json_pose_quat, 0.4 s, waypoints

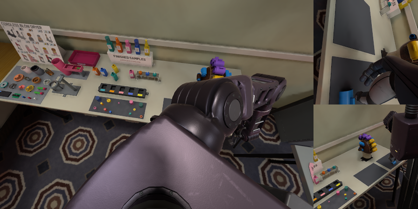R -128 -454 831, -19 -29 -94, 96 -28 -11, 18, tips 12 24 105, 20 55 105, 6 55 105, -8 34 55, -18 33 50. Base. Head -51 66. Camera 85 -50 1552, 26 -31 -91, -78 -63 0
{"arm": {"position": [-0.128, -0.454, 0.831], "rotation": [0.057, 0.782, 0.599, -0.164], "gripper": 0.018, "thumb": [0.012, 0.024, 0.105], "index": [0.020, 0.055, 0.105], "middle": [0.006, 0.055, 0.105], "ring": [-0.008, 0.034, 0.055], "little": [-0.018, 0.033, 0.050]}, "base": [0.000, 0.000, 0.000], "head": [-0.891, 1.152]}

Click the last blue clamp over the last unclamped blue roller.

{"arm": {"position": [-0.141, -0.468, 0.827], "rotation": [0.056, 0.894, 0.408, -0.179], "gripper": 0.019, "ring": [-0.008, 0.034, 0.054], "little": [-0.017, 0.033, 0.050]}, "head": [-0.888, 1.150]}
